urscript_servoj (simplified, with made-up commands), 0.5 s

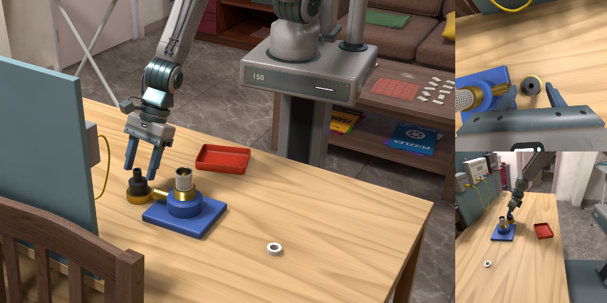R joints 17 52 5 90 -17 14 14, 702 -153 74, 40 -10 -91, -23 -97 1, 60. Torso joints 555. Base. Camera 1674 485 787, -80 -34 -50, -40 92 1
servoj([0.2961, 0.9098, 0.0942, 1.5705, -0.2981, 0.2479, 0.2514])
rq_move(115)
set_torso([0.555])
set_base([0.000, 0.000, 0.0000])

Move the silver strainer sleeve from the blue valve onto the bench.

servoj([0.2979, 0.7856, 0.1637, 1.6275, -0.3335, 0.3289, 0.2679])
rq_move(122)
set_torso([0.557])
set_base([0.000, 0.000, -0.0002])
